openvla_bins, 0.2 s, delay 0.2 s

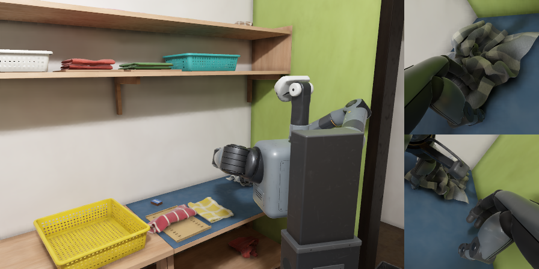R 454 229 1649, 1 97 26, -13 -26 96, 40, tips 17 18 123, 26 74 124, 6 75 124, -15 76 121. L 282 294 1758, 1 98 20, 22 20 -96, 36, tips 16 -19 124, 26 -71 125, 6 -71 125, -15 -71 121. Base. Camera 663, -2 -98 -20

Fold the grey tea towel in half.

128 128 128 128 128 128 106 128 128 128 128 128 128 128 128 128 128 128 128 128 127 130 128 128 128 54 128 126 128 128 130 128 128 130 128 128 130 128 128 128 128
